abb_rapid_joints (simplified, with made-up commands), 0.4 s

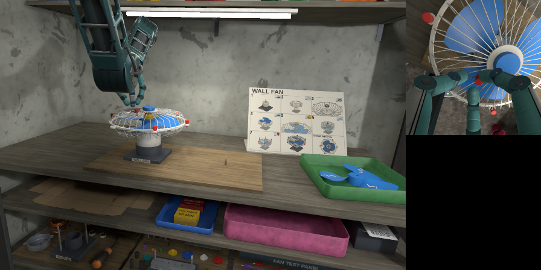R joints -53 25 101 39 -110 113, 299 382 224, 10 3 -99, 72 -69 5, 21, tips 0 -19 153, 16 9 152, -16 9 152. Torso joints 835. Base. Camera 13 -514 370, 53 81 -27, 84 -54 5
MoveAbsJ [-53.1,24.6,100.8,38.8,-110.0,113.4], v10, fine, tool0;
g_MoveTo 20.5;
Set_thumb [0.0,-18.7,152.7];
Set_index [16.0,9.2,152.2];
Set_middle [-16.1,9.3,152.0];
Set_torso [834.7];
Set_base [0.0,0.0,0.0];

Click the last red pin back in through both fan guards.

MoveAbsJ [-51.2,22.4,100.3,38.4,-109.0,110.0], v60, fine, tool0;
g_MoveTo 21.4;
Set_thumb [0.0,-19.7,152.8];
Set_index [16.3,10.1,152.4];
Set_middle [-17.3,10.2,152.3];
